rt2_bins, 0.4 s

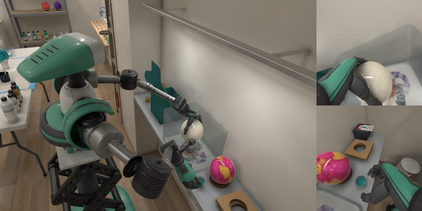R 440 -352 88, 56 18 -81, -9 -96 -28, 58, tips 15 10 124, 21 83 126, 4 83 125, -12 84 122, -28 86 109. L 578 -134 179, 2 -8 -100, -96 -26 0, 96, tips 16 21 118, 21 -110 122, 4 -110 123, -12 -106 122, -28 -101 104. Base. Camera -41 -852 936, 40 73 -55, 88 -47 2

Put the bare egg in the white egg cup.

0 128 128 128 128 128 128 102 128 128 128 128 128 128 128 128 128 128 128 128 128 128 128 128 129 121 128 128 128 0 129 129 128 128 128 128 128 128 128 128 128 128 128 128 128 128 128 128
